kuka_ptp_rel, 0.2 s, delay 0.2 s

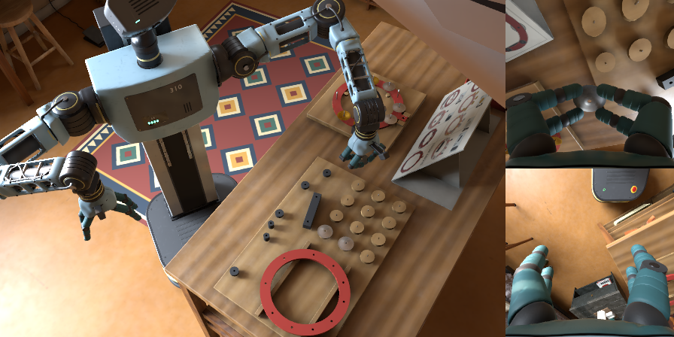R joints 89 72 -69 133 103 -104 -27, 355 -240 215, 0 0 -100, 0 100 0, 112, tips 19 -66 131, 19 66 131, -19 66 131, -19 -66 131. L joints 9 102 -24 106 96 -72 112, 392 481 82, 0 2 -100, 17 -99 -2, 15, tips 19 15 109, 19 -16 109, -19 -16 109, -19 15 109. Torso joints 638. Base. Camera 1077 -71 1248, -56 17 -81, 39 92 -7

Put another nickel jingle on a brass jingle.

R: PTP_REL {A1 -0.05, A2 0.06, A3 -0.02, A4 -0.07, A5 -0.04, A6 0.04, A7 -0.13}
L: PTP_REL {A1 4.71, A2 6.29, A3 -10.83, A4 1.41, A5 4.52, A6 4.90, A7 -8.32}
L: GRIP(0.1)
